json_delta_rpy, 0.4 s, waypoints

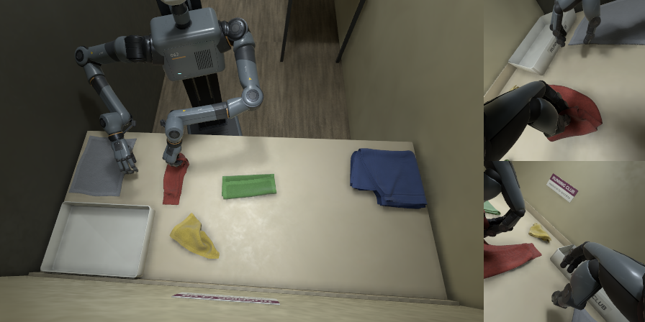R 459 -381 110, 37 5 -93, 93 8 37, 49, tips 16 14 123, 27 80 125, 6 80 125, -16 80 121. L 456 -183 87, -16 18 -97, -65 72 24, 0, tips 18 -44 120, 25 -60 125, 6 -57 124, -13 -52 121. Base. Camera 1009 54 1196, -38 5 -92, 22 97 -4

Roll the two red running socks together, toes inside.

{"right": {"position": {"x": 0.0, "y": -0.2, "z": -0.1}, "grip": 0.52, "thumb": {"thumb_x": 0.1, "thumb_y": 0.4, "thumb_z": 0.0}, "index": {"index_x": -0.1, "index_y": -0.3, "index_z": 0.0}, "middle": {"middle_x": 0.0, "middle_y": -0.3, "middle_z": 0.0}, "ring": {"ring_x": 0.1, "ring_y": 0.0, "ring_z": 0.0}}, "left": {"position": {"x": -1.1, "y": 1.2, "z": -0.3}, "rotation": {"roll": 1.8, "pitch": 1.6, "yaw": -0.2}, "thumb": {"thumb_x": 3.1, "thumb_y": -26.1, "thumb_z": -14.2}, "index": {"index_x": -2.0, "index_y": 23.0, "index_z": -10.1}, "middle": {"middle_x": 0.0, "middle_y": 10.2, "middle_z": -5.0}, "ring": {"ring_x": -0.1, "ring_y": 0.1, "ring_z": 0.0}}}
